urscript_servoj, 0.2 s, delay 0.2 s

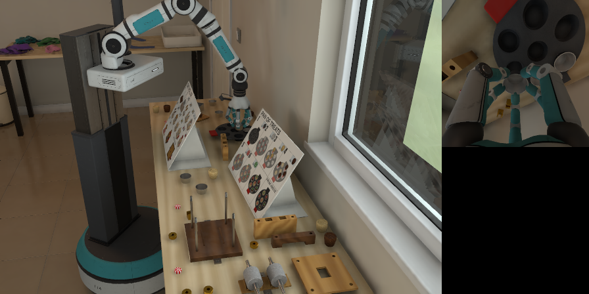R joints -26 54 94 0 32 -8, 560 248 937, 0 0 -100, 83 56 0, 42, tips 0 -29 146, 28 -9 146, 17 23 146, -17 24 146, -27 -9 146. Torso joints 872. Base. Camera 1280 -1492 1773, -38 80 -46, 91 42 0
servoj([-0.4574, 0.9481, 1.6391, 0.0053, 0.5525, -0.1428])
rq_move(187)
set_thumb([0.000, -0.029, 0.146])
set_index([0.028, -0.009, 0.146])
set_middle([0.017, 0.023, 0.146])
set_ring([-0.017, 0.024, 0.146])
set_little([-0.027, -0.009, 0.146])
set_torso([0.872])
set_base([0.000, 0.000, 0.0000])

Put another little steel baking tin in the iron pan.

servoj([-0.4573, 0.9606, 1.6345, -0.0007, 0.5435, -0.1370])
rq_move(211)
set_thumb([0.000, -0.025, 0.144])
set_index([0.022, -0.007, 0.144])
set_middle([0.013, 0.018, 0.144])
set_ring([-0.014, 0.020, 0.144])
set_little([-0.022, -0.007, 0.144])
set_base([0.000, 0.000, -0.0001])
